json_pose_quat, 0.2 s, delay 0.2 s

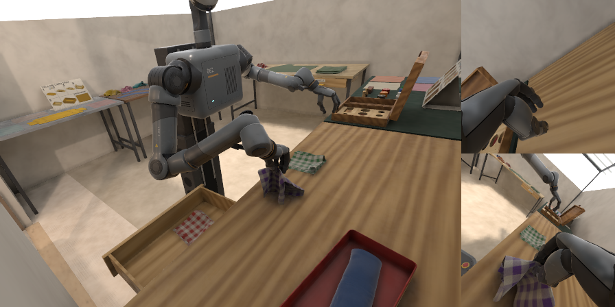R 412 -99 927, 1 17 -99, 3 98 17, 0, tips 17 42 121, 24 56 125, 6 55 125, -13 50 121. L 411 472 963, 21 3 -98, -96 -19 -21, 28, tips 17 -25 124, 26 -69 125, 6 -69 125, -15 -69 121. Base. Camera 749 -716 1379, -58 66 -47, 78 61 -11
{"right": {"position": [0.412, -0.099, 0.927], "rotation": [0.003, 0.014, 0.996, 0.086], "gripper": 0.000, "thumb": [0.017, 0.042, 0.121], "index": [0.024, 0.056, 0.125], "middle": [0.006, 0.055, 0.125], "ring": [-0.013, 0.050, 0.121]}, "left": {"position": [0.411, 0.472, 0.963], "rotation": [0.077, -0.767, 0.633, -0.072], "gripper": 0.028, "thumb": [0.017, -0.025, 0.124], "index": [0.026, -0.069, 0.125], "middle": [0.006, -0.069, 0.125], "ring": [-0.015, -0.069, 0.121]}, "base": [0.000, 0.000, 0.000]}

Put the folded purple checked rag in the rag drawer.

{"right": {"position": [0.413, -0.136, 0.910], "rotation": [0.006, 0.013, 0.992, 0.122], "thumb": [0.020, 0.061, 0.113], "index": [0.023, 0.042, 0.119], "middle": [0.006, 0.047, 0.121]}, "left": {"index": [0.025, -0.069, 0.125], "ring": [-0.015, -0.070, 0.121]}}
